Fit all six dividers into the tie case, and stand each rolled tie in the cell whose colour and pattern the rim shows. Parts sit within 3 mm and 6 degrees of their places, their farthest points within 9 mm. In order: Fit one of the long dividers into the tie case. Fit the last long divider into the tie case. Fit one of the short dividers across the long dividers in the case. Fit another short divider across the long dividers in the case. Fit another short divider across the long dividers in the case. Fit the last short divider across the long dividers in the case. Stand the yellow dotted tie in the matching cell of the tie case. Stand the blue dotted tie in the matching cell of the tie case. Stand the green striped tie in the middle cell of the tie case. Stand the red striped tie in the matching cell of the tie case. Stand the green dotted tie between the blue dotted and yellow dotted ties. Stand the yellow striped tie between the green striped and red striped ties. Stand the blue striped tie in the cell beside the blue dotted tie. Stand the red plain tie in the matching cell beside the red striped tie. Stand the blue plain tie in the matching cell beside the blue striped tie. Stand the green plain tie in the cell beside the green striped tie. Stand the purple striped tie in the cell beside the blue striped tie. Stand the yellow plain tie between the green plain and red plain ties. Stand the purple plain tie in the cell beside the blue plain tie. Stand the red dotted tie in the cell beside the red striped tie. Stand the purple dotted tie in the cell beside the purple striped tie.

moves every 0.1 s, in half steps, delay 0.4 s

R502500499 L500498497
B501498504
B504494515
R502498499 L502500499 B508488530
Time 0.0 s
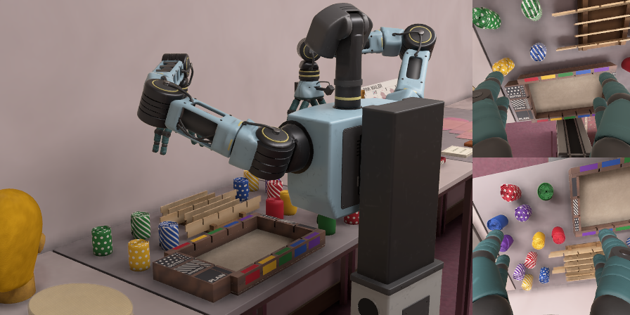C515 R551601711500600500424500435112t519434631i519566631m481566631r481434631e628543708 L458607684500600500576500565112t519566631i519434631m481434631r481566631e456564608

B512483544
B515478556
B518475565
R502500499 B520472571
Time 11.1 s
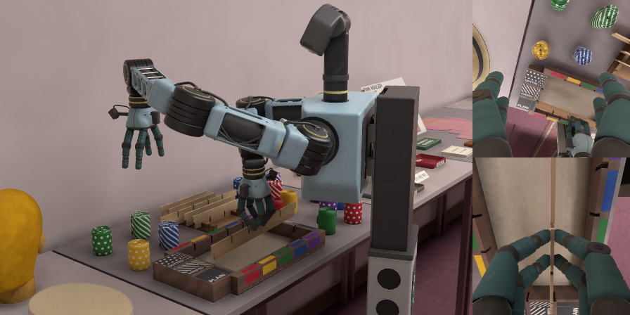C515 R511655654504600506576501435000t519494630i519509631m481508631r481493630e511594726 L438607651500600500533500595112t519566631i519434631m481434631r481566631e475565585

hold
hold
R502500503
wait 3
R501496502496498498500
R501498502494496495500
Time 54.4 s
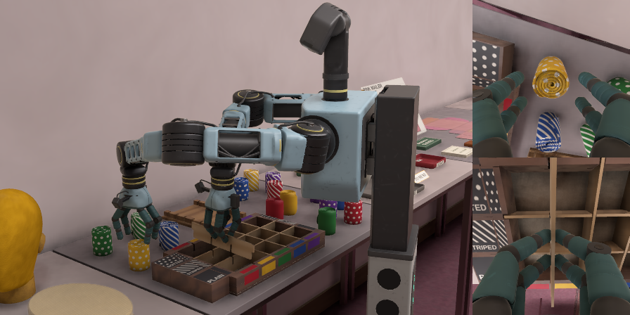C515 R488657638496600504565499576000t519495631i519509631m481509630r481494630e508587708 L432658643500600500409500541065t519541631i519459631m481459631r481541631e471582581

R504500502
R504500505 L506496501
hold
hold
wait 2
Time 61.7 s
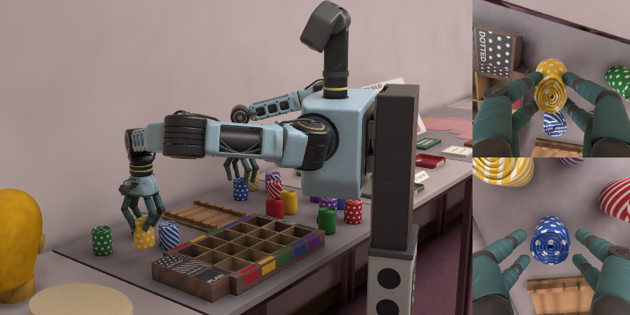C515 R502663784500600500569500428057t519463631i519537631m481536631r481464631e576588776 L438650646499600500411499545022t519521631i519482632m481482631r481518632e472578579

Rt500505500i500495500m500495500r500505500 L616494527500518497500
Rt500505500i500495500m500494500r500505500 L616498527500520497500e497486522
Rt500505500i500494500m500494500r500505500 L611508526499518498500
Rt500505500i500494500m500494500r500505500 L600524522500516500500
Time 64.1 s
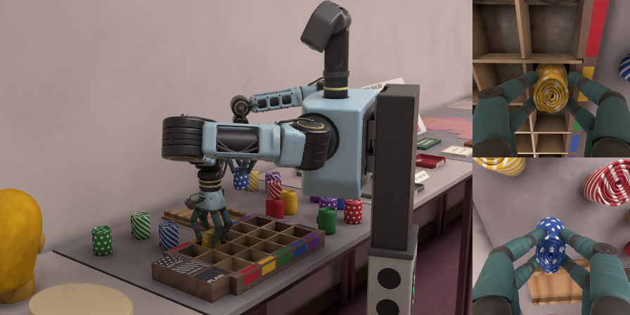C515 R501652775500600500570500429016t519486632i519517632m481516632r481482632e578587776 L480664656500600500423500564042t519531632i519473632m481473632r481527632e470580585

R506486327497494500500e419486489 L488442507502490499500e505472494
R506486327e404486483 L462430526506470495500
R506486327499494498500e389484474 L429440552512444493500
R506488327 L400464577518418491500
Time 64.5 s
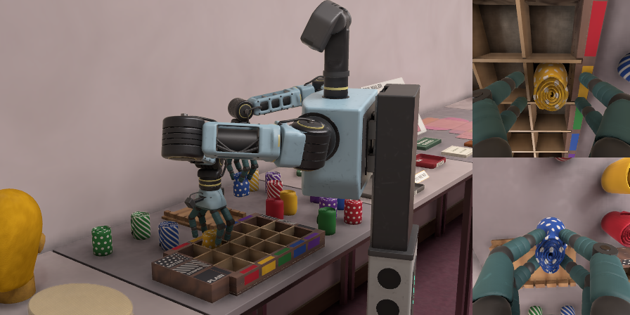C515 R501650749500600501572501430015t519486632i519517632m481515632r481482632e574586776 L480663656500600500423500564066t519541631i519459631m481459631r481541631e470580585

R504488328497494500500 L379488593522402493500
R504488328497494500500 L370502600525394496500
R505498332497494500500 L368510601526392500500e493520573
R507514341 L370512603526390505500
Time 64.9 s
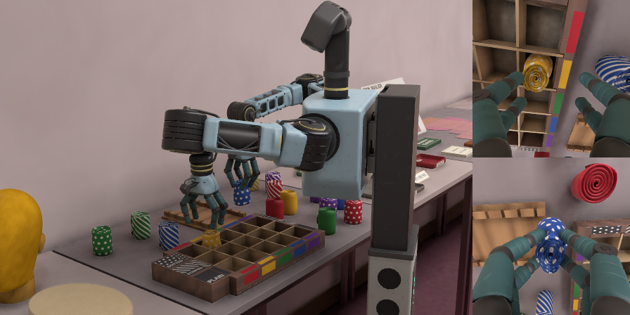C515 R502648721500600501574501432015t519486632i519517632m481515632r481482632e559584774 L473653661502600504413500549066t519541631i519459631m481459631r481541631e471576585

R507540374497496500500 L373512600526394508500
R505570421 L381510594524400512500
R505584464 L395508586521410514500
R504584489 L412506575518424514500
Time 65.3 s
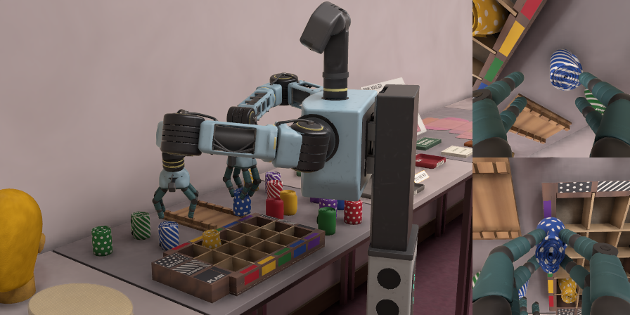C515 R502647695500600501576501435015t519486632i519517632m481515632r481482632e538581764 L452653678499599516400500493066t519541631i519459631m481459631r481541631e470580594

R503562498 L437506556513444510500
R502536499 L463502531509466508500
hold
L496500501
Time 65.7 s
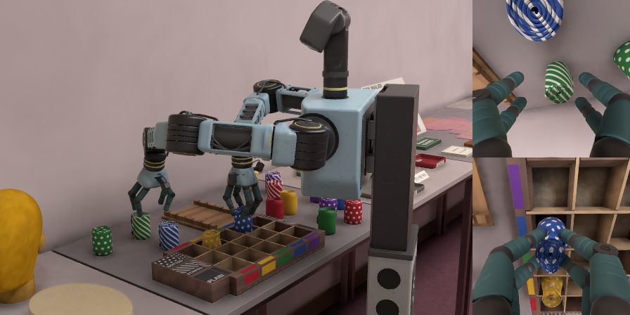C515 R502658682501600501577500436015t519486632i519517632m481515632r481482632e525585753 L433655693483596523419500442066t519541631i519459631m481459631r481541631e471583609

hold
hold
hold
hold
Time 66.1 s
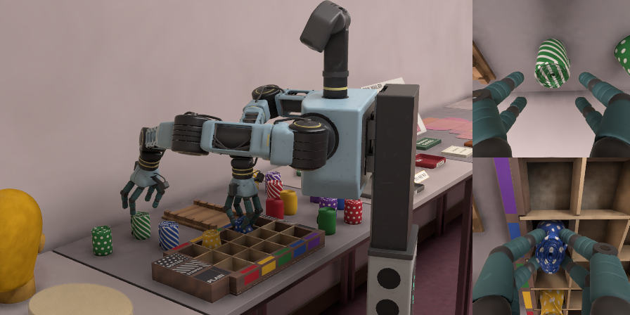C515 R502664682500600500577500436015t519486632i519517632m481515632r481482632e524590752 L426656698475594524432500427066t519541631i519459631m481459631r481541631e473586618

hold
R502500499
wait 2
Rt500503498i500495498m500495498r500504498 L500526497t500495500i500505500m500506500r500495500
R503498500t500491500i500507500m500508500r500493500 L499548496
Rt500478500i500519500m500521500r500482500 L501558494t500495500i500505500r500495500
Rt500475499i500523499m500524499r500479499 L502548496t500495500i500505500m500505500r500495500
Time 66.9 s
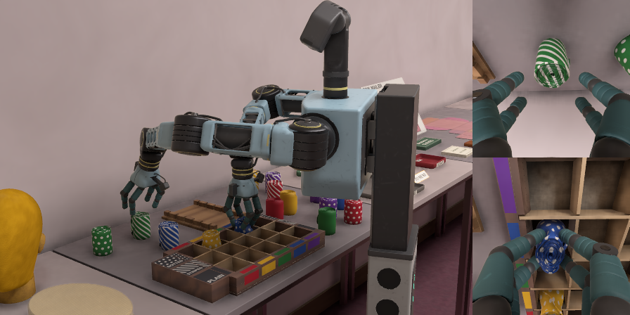C515 R502664682500600500577500436015t519486632i519517632m481515632r481482632e524590752 L426656698475594524432500427066t519541631i519459631m481459631r481541631e473586618

R502496499t500480499i500520499m500520499r500482499 L502530496500500500500t500495500i500505500m500505500r500495500
R502492499t500491499i500511499m500511499r500490499 Lt500495500i500505500m500505500r500495500
R502472499r500496500 Lt500495500i500505500m500505500r500495500
R502450503 Lt500495500i500505500m500505500r500495500
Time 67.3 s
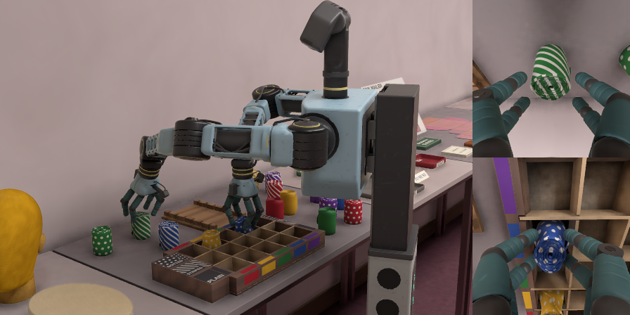C515 R502664682500600500577500436038t519472632i519527632m481526632r481472632e524590752 L426663698475594524432500427056t519536631i519463631m481464631r481537631e473589619

R510434530501502502500 Lt500495500i500505500m500505500r500495500
R522432564501506502500 Lt500495500i500505500m500505500r500495500
R534450607500510500500 Lt500495500i500505500m500505500r500495500
R543472638500512500500e636484598 L503498500t500495500i500505500m500505500r500495500
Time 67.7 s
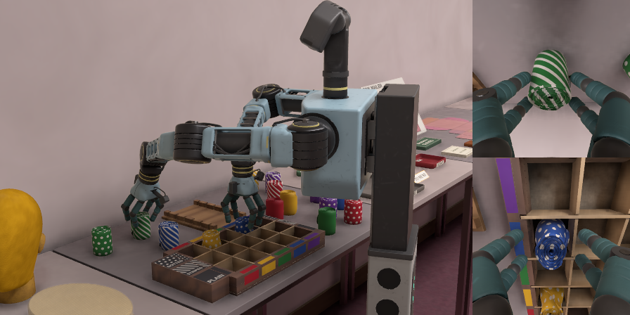C515 R502662682500600500577500436066t519459631i519541631m481541631r481459631e525589752 L426666698475594524432500427046t519530631i519469631m481469631r481531631e473591620

R548492657502514499500e660496594 Lt500495500i500505500m500505500r500495500
R551502665502514499500e679506579 L503496500t500495500i500505500m500505500r500495500
R554506665502514499500 L503482498t500495500i500506500m500505500r500495500
R554506665502514499500 L502462496t500494500m500505500r500494500
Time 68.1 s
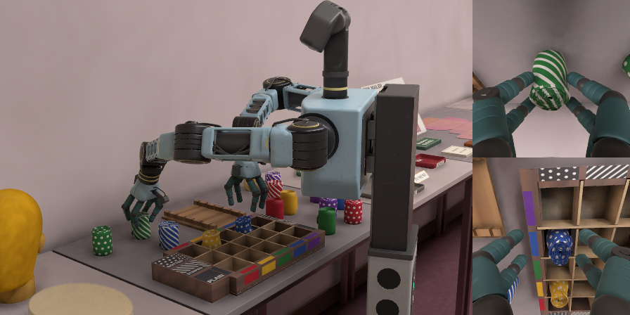C515 R505652693499600500574500433066t519459631i519541631m481541631r481459631e533584760 L426666698475594524432500427037t519526631i519473631m481473631r481527631e473591620

R554506665502516499500 L502436496t500494500i500506500m500500499r500494500
R554506665503516498500 L503422498t500494499i500507499r500494499
R552506667503516498500 L502436499t500493499i500508499m500499499r500493499
R554508665504514499500 L502462499t500493499i500508499r500493499
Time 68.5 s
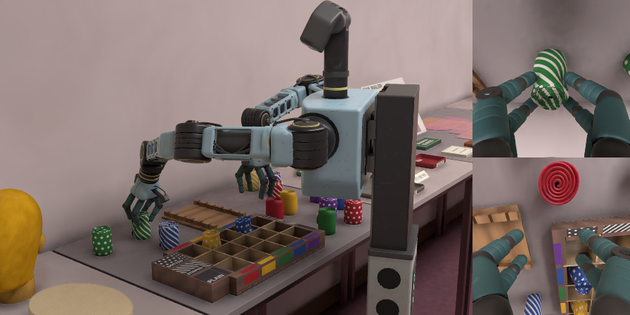C515 R513652720499600499569500428066t519459631i519541631m481541631r481459631e561584774 L426664698475594524432500427031t519522632i519475632m481476631r481523632e473591620

R551510658503514500500 Lt500493499i500505499m500500501
R547512646503512500500e574516471 Lt500499499i500503499r500494500
R538516622502510499500 L502498496r500494500
R532520597503508498500 Lm500501499r500494499
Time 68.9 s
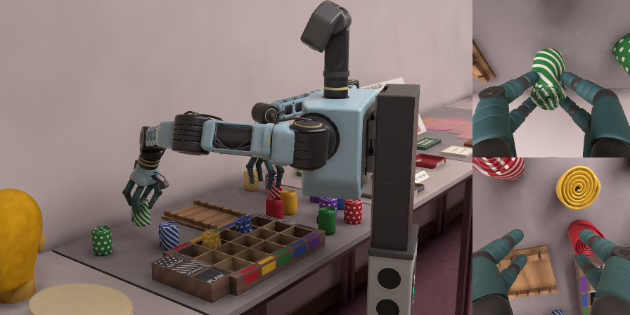C515 R521653746499600499563500422066t519459631i519541631m481541631r481459631e590589775 L426654698475594524432500427025t519518632i519477632m481474631r481518631e473585618

R522518561 Lr500493499
Lt500499500r500493499
R506504511503502500500 Lr500493499
R503500500 Lm500501500r500493499
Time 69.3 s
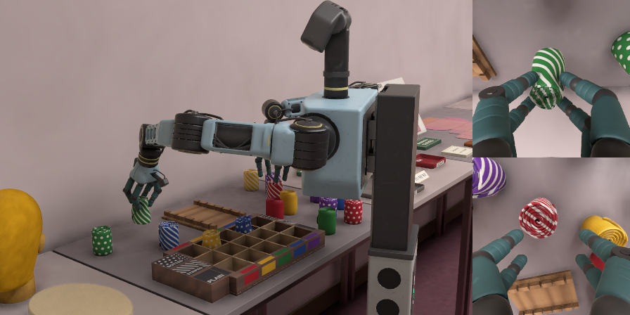C515 R528655769499600499557499418066t519459631i519541631m481541631r481459631e604591770 L426653698475594524432500427025t519518631i519477632m481473632r481514632e473585618

Li500503499r500492499
Lm500501500r500492499
Lr500492499
Lr500493498
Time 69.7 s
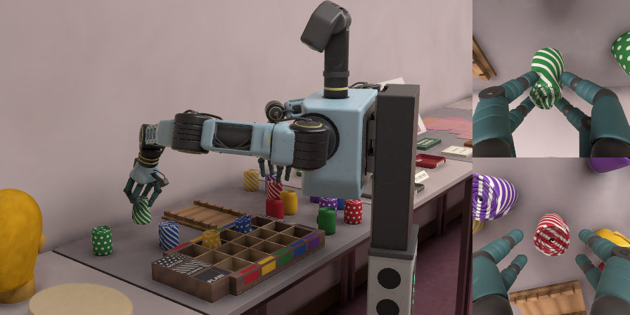C515 R530657775500600500556500417066t519459631i519541631m481541631r481459631e606591769 L426653698475594524432500427026t519518632i519477632m481472631r481511632e473585617

R502498496 Lt500495499i500509498m500507499r500491496
Lt500495498
hold
Lt500496499m500507499
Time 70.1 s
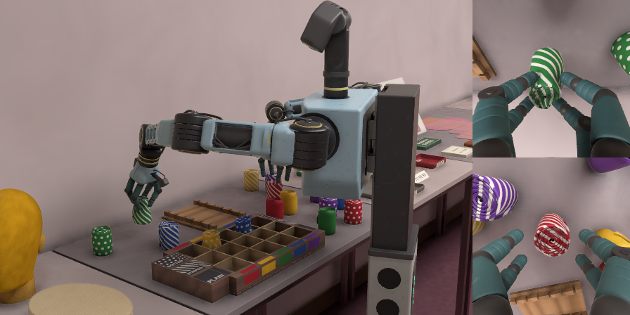C515 R530657775500600500556500417066t519459631i519541631m481541631r481459631e606591769 L426653698475594524432500427026t519518632i519476632m481471632r481508633e473585617

R500498497
hold
Li500508498
R502510496t500505500i500495500m500495500r500505500 L508480494500504500500r500492497
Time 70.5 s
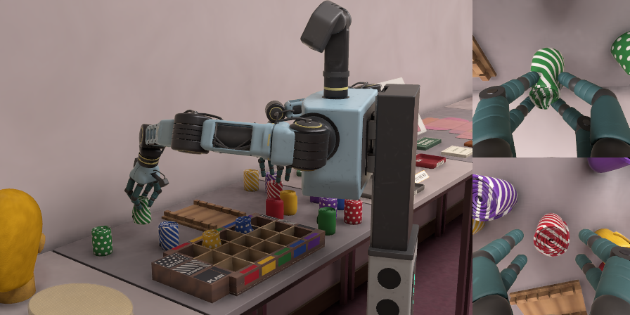C515 R530657775500600500556500417066t519459631i519541631m481541631r481459631e606591769 L426653698475594524432500427022t519516631i519478632m481472632r481506632e473585617

R502530496 L523448487500512500500
R504544495t500505500i500495500r500505500 L554428471500530500500
R502544496t500505500i500495500m500495500r500505500 L593430451500552500500
R503534498t500505500i500495500m500495500r500505500 L627448432499572498500
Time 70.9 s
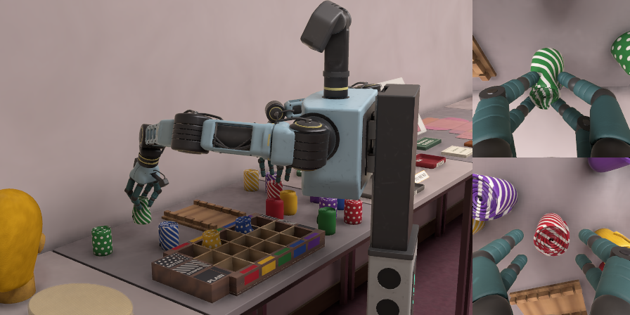C515 R530657775500600500556500417066t519459631i519541631m481541631r481459631e606591769 L426653698475594524432500427021t519515631i519478632m481472632r481506632e473585617

Rt500505500i500495500m500495500r500505500 L649470421499582498500e496468377
R503508498t500505500i500495500m500495500r500505500 L658486417499588498500
Rt500505500i500495500m500495500r500505500 L662496416499590498500
Rt500505500i500495500m500495500r500505500 L662500416499592498500
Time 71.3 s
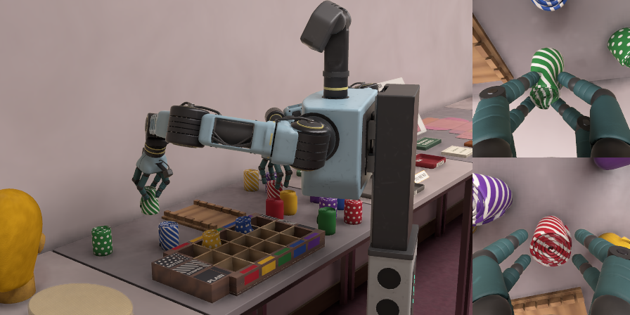C515 R530664774500600500556500417054t519465631i519536631m481535631r481465631e605591770 L435643694479594528420500440021t519515631i519478632m481473632r481506632e471579609

R500498497t500505500i500495500m500495500r500505500 L661500417499592498500
Rt500505500i500495500m500494500r500505500 L661502417499592498500
Rt500505500i500495500m500494500r500506500 L662504418498592497500e515506438
Rt500506500i500494500m500494500r500506500 L654518422498590497500
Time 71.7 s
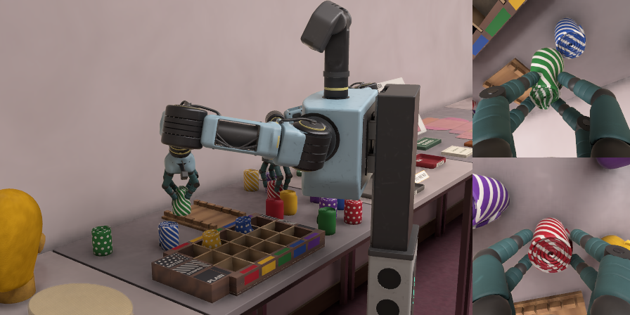C515 R531666774500600500556500417043t519471631i519530631m481530631r481470631e605591770 L460641681494594534401499484021t519515631i519478632m481473632r481506632e471575589

Rt500506500m500494500r500506500 L644540428498584497500
R502490499t500506499i500494499m500493499r500506499 L612568442499566498500
R502472499t500506499i500493499m500493499r500507499 L570592464499540498500
R500450497t500507499m500493499 L534600479
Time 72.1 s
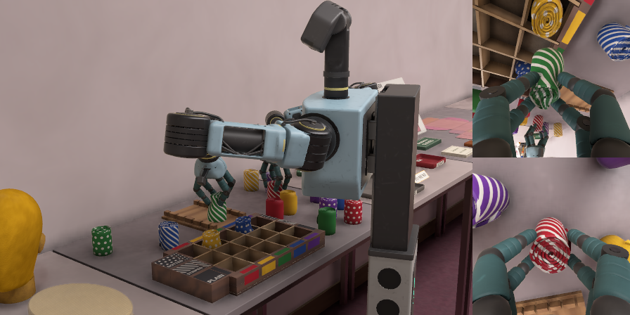C515 R530666774500600500556500417035t519476631i519527631m481526632r481474632e605591770 L486641668510594533406499534021t519515631i519478632m481473632r481506632e473576576

R500426497m500493499r500507499 L513590490
R500428497i500494499m500493499 L505566494
R502448499t500501499i500494499m500493499r500506499 L502538496t500497499
Ri500494499m500493499r500506499 L503516498
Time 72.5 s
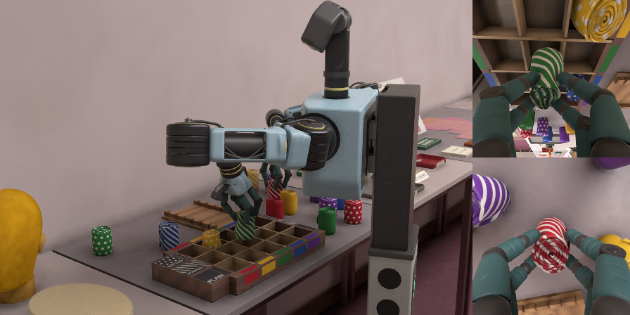C515 R530663774500600500556501417028t519480631i519524632m481523632r481477632e605591770 L502652660521594526422499563021t519515631i519478632m481473632r481506632e473581573

Ri500494500m500493499
Rt500501500i500494500m500492499r500506500
Rt499500500i500493499r500507499
R502498496i500492499m500497499r500502499
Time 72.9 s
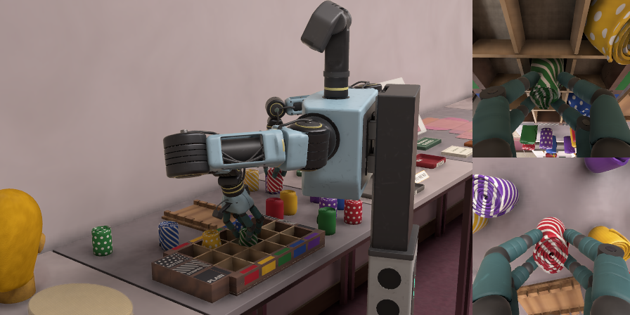C515 R530653774499600500556501417024t519482631i519522632m481520632r481480632e607591769 L503663659522594526423500564021t519515631i519478632m481473632r481506632e472587574

Rt500501500i500492499
R497476487i500492499 Lt500501500i500504498m500504499r500498498
R492444473500498500500i500492499 L500498497t500513501i500493500m500496500r500516501
R480426437500496500500t500502499i500491499r500503499 Lt500523500i500483499m500488499r500531499
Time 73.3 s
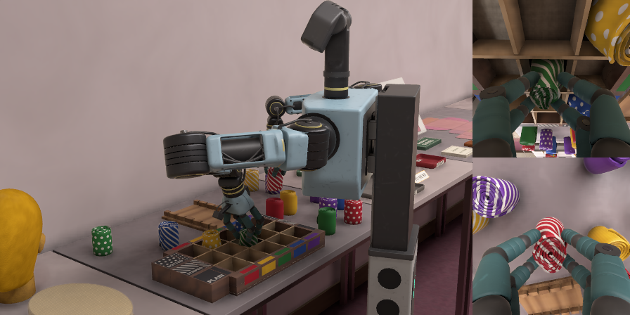C515 R530653774500600500556500417024t519480631i519520632m481518633r481480632e607591769 L503663659522594526423500564020t519515631i519478632m481473632r481506632e472587575

R468430396500494500500t500504499i500494498m500495499r500504499 L500498497t500523499i500482499m500487499r500532498
R458452363500492500500t500506498i500491496m500491497r500508497 L500498497t500516499i500485499r500525497
R452474345499492498500i500492496 L500496497i500492499m500494500r500512498e500492503
R450488337499492498500r500508498 L502480499t500502500i500497500
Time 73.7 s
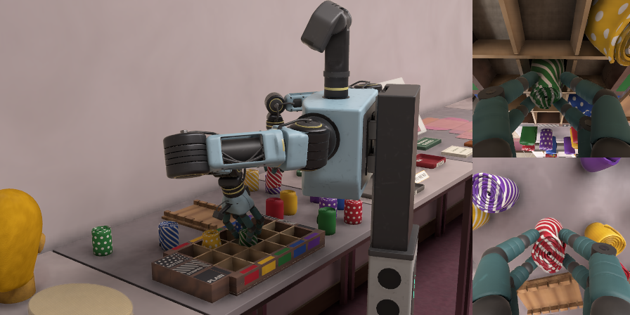C515 R530648772500600500556500417022t519478632i519516633m481519632r481479632e607591769 L503663659522594526423500564030t519521632i519475632m481471631r481513633e472587575

R448496333497490500500 L500458497r500501500
R448498331498490501500m500494498e343466512 L487434483498502501500
R450500329498490501500e330460499 L468420459495502504500
R451500331498490501500e316458475 L442426428492502506500
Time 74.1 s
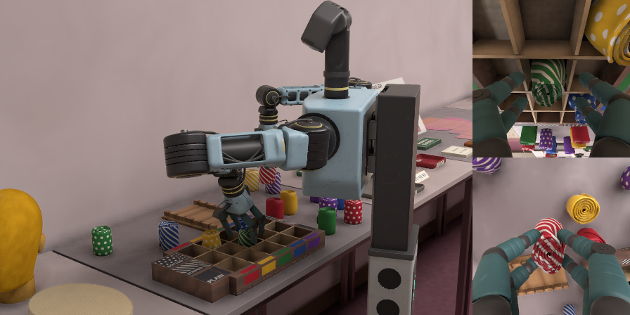C515 R522641752500600501559501419019t519480631i519515632m481516631r481480631e598589773 L503663659522594526423500564066t519541631i519459631m481460631r481541631e472587575

R451500331497490500500r500506498e316460455 L420442400487502510500
R448500331497492500500 L404460382486502511500
R448500331497492500500 L397470372484502512500
R448500331498492501500 L393474370483502513500
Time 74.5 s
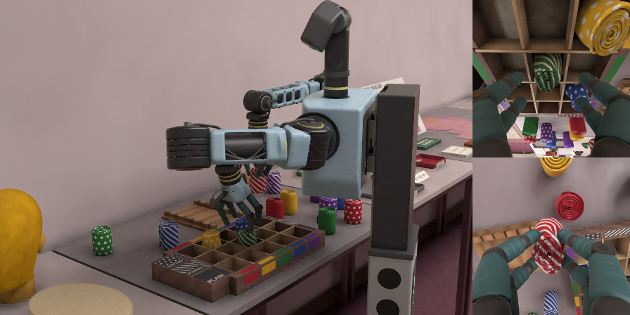C515 R513641725500600501564501423019t519480631i519515632m481516631r481480631e574584776 L500653656520595524424500564066t519541631i519459631m481459631r481541631e474582571

R451500331498490501500 L393476368481502515500
R449500332497490502500 L392476369481502515500e557506443
R449500332496490501500 L394478369481502515500e552508453
R449500332496490501500 L399478376483502513500e543506464
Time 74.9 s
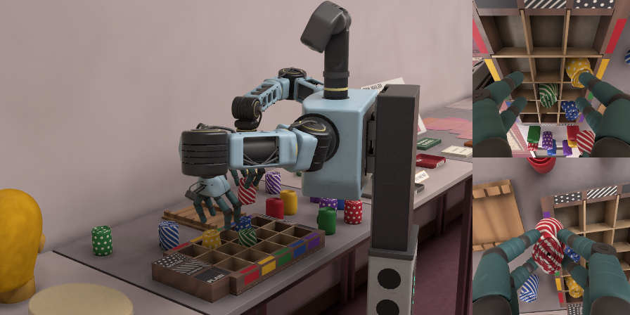C515 R504641699501600501567501426019t519480631i519515632m481516631r481480631e544578767 L484646637515597518424500565066t519541631i519459631m481459631r481541631e483580555

R449500332497490502500 L405480384483502513500
R449502332497492502500 L416482398485502514500
R450506334497492502500 L430484415489502511500
R454530349497492502500 L452490441490500507500
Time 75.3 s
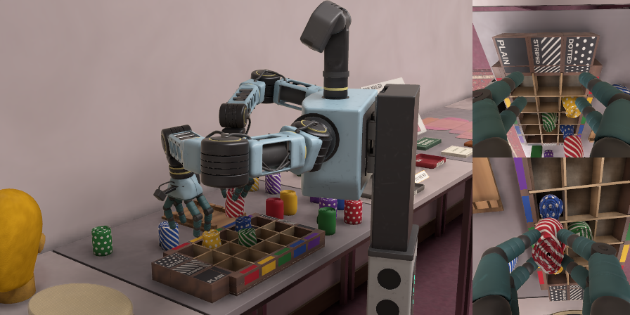C515 R495641672501600501571500430019t519480631i519515632m481516631r481480631e521577747 L466642617508599509425500566066t519541631i519459631m481459631r481541631e494582543

R462558368497492502500 L474494467494500505500
R473586410
R487602450
R495598481
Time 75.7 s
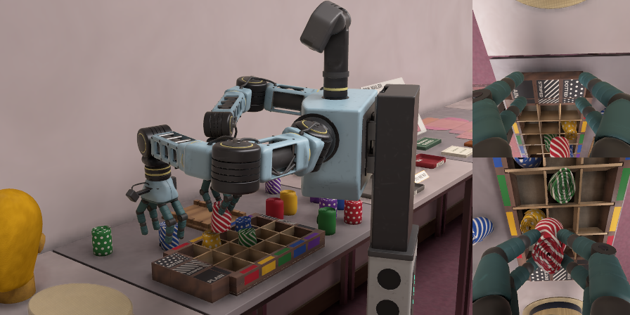C515 R487641645501600501575500433019t519480631i519515632m481516631r481480631e510578721 L453639600502600502426500567066t519541631i519459631m481459631r481541631e499583539

R499586496
R500560500
L503498500
hold
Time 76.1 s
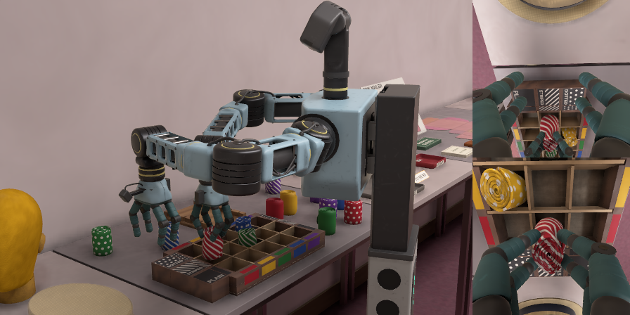C515 R482654631501600501576499435019t519480631i519515632m481516631r481480631e508585702 L450639597500600500426500567066t519541631i519459631m481459631r481541631e500583539

hold
hold
hold
hold
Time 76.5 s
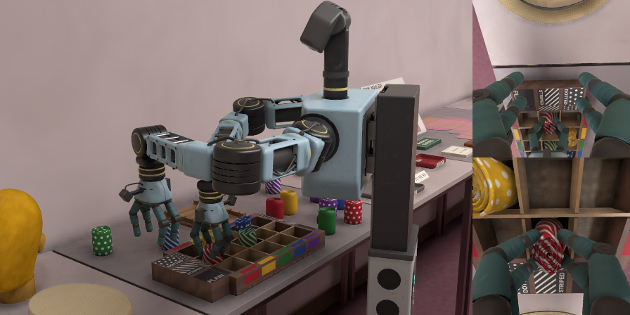C515 R482664631500600500576500435019t519480631i519515632m481516631r481480631e508591700 L450639597500600500426500567066t519541631i519459631m481459631r481541631e500583539

hold
R504500505 L504498505
hold
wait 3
Rt500504499i500494498m500495498r500505499 L493502513502492499500
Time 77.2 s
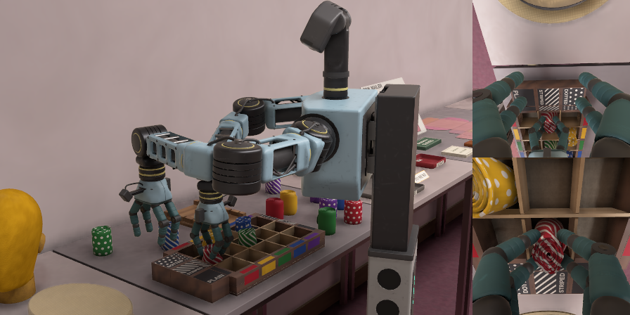C515 R482664631500600500576500435019t519480631i519515632m481516631r481480631e508591701 L450639598500600500426500567066t519541631i519459631m481459631r481541631e500583539

R503496500t500496500i500504500m500504500r500497500 L484504528503484498500
Rt500485500i500518500m500517500r500485500 L471508548505474496500
Rt500480500i500525499m500523500r500480500 L462512559506466495500
Rt500483500i500523499m500521500r500481500 L454514571508460497500
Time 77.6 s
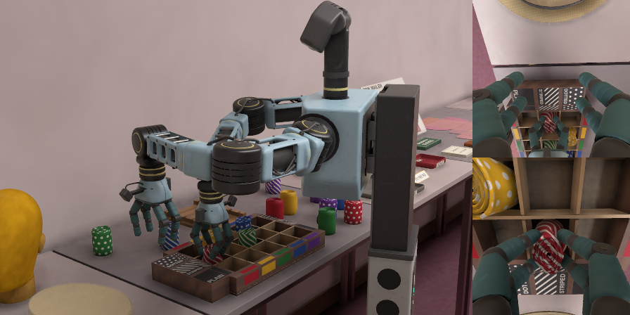C515 R482664631500600500576500435019t519480631i519515632m481516631r481480631e508591701 L450639598500600500425500567066t519541631i519459631m481459631r481541631e499583539

R502492503t500491500i500514499r500489500 L450516579509454495500e441482561
R502472503 L446518584510452497500
R503450508 L445518585512450496500
R508432534m500501500 L445518585513450497500
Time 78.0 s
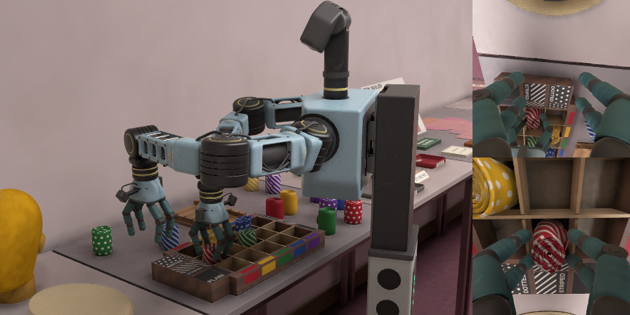C515 R482664631500600500576500435051t519465631i519532632m481532632r481467632e508591701 L445641605503600503417501555066t519541631i519459631m481459631r481541631e494582543

R514430570500502500500 L445518585513448500500
R519446614500506500500 L444518588513448500500
R523468649502508499500 L445518590514448502500
R528486668502508499500 L444518588514448502500
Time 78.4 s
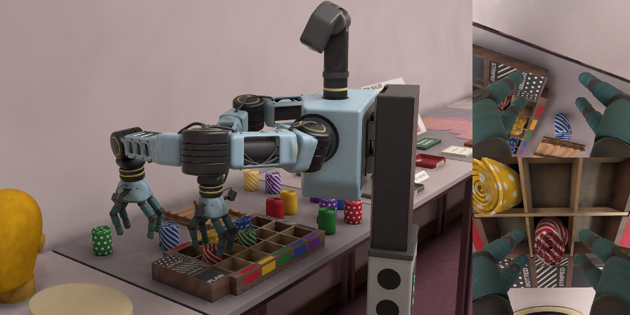C515 R482659632500600500576500436066t519459631i519541631m481541632r481459632e508589702 L436644618504600509405501531066t519541631i519459631m481459631r481541631e484579554

R528496675502508499500 L446520587512448503500
R530500674502508499500 L445518585512450503500
R531502675502510499500 L445518585512450506500
R531502675502510499500e594492639 L445518585512450506500
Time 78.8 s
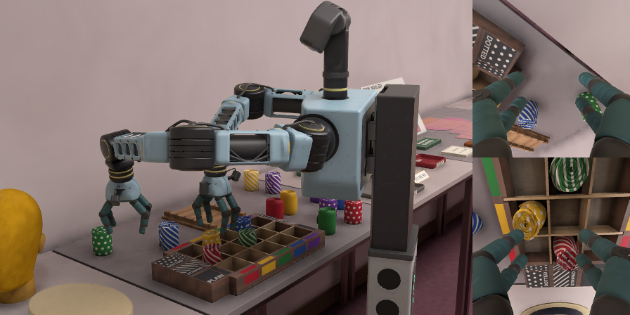C515 R484651649499600499575500433066t519459631i519541631m481541632r481459632e509583718 L427647633501599516400501503066t519541631i519459631m481459631r481541631e477580565

R530502676502510499500e606492625 L447518586513450507500
R530502676502508499500 L449518582512452506500e488514583
R531504675502508499500 L453516577510454507500
R531502675502508499500 L457514566509458508500
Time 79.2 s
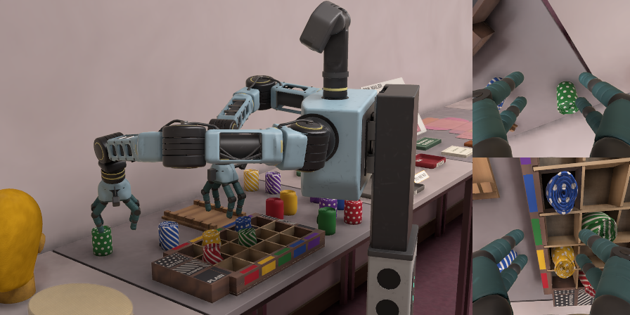C515 R489651677499600499571500430066t519459631i519541631m481541632r481459632e518581743 L418650647495597522403501475066t519541631i519459631m481459631r481541631e472582577

R531504675503510498500 L462512559508464507500
R531502675503510498500 L468510550508468507500
R531502675503510498500 L474508542506474505500
R530502676502508499500 L482504526504482505500
